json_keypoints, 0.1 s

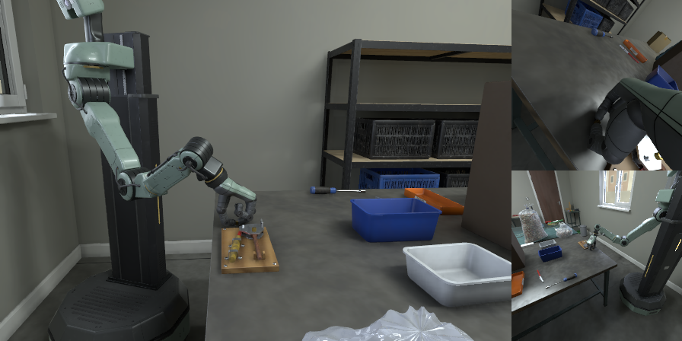R 232 625 -3, 0 0 -100, -66 75 0, 0, tips 22 42 129, 25 68 130, 8 54 76, -14 51 68. Base. Camera 1058 903 361, -94 -26 -22, -26 96 1
{"arm": {"points": [231.5, 625.1, 117.3, 238.3, 617.8, -2.7, 224.9, 633.0, -2.6], "thumb": [21.9, 42.0, 128.7], "index": [24.6, 68.3, 130.0], "middle": [8.0, 54.2, 75.7], "ring": [-14.2, 51.4, 67.6]}, "base": [0.0, 0.0, 0.000]}

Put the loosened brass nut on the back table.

{"arm": {"points": [231.5, 625.4, 116.7, 238.8, 617.6, -3.3, 224.5, 633.8, -3.3], "thumb": [22.0, 41.3, 128.7], "index": [24.6, 70.3, 130.0], "middle": [8.0, 53.8, 76.0], "ring": [-14.3, 51.4, 67.5]}}
